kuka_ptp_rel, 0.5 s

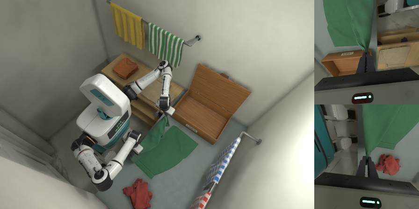R joints 119 17 -102 122 -65 85 16, 289 -78 992, -2 -20 -98, 99 -14 1, 8. L joints 135 54 -108 122 114 -106 -31, 345 285 1095, 3 25 -97, -100 6 -1, 3. Torso joints 355. Base. Camera 583 -324 2303, -24 45 -86, 84 54 5

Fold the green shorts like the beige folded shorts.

R: PTP_REL {A1 0.61, A2 -0.07, A3 1.07, A4 2.36, A5 1.22, A6 -0.63, A7 2.66}
R: GRIP(4.9)
L: PTP_REL {A1 1.41, A2 0.81, A3 0.50, A4 2.69, A5 1.47, A6 -0.94, A7 1.13}
L: GRIP(1.6)
SET_torso({t1 0.9})
